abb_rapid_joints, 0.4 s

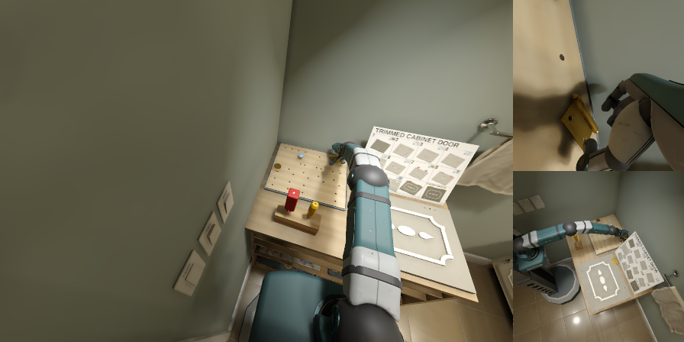R joints 3 80 45 10 -37, 854 -46 38, 22 -38 -90, 90 44 3, 30, tips 16 16 107, 16 79 108, 6 43 74. Torso joints 691. Base. Camera 12 194 837, 60 18 -78, 28 -96 0
MoveAbsJ [2.7,79.7,45.0,9.7,-37.3], vmax, fine, tool0;
g_MoveTo 30.2;
Set_thumb [15.7,15.8,107.2];
Set_index [15.8,78.7,107.8];
Set_middle [6.2,43.5,74.4];
Set_torso [691.0];
Set_base [0.0,0.0,0.0];

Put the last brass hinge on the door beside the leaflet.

MoveAbsJ [2.6,83.2,41.7,9.4,-37.6], vmax, fine, tool0;
g_MoveTo 30.4;
Set_thumb [15.6,15.6,107.2];
Set_index [15.5,78.7,107.7];
Set_middle [6.2,43.5,74.7];
